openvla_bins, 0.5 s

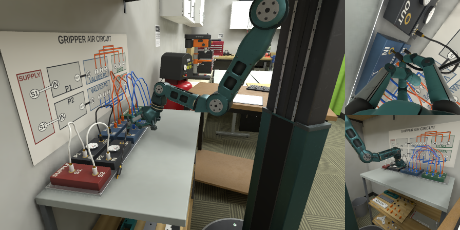R -203 56 979, -85 49 19, -52 -82 -22, 18, tips 0 30 106, 10 6 150, -10 6 150. Base. Camera 1350, 0 -93 -36

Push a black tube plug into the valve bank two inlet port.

128 123 126 128 128 128 5 128 128 128 128 128 128 128 128 128 128 128 128
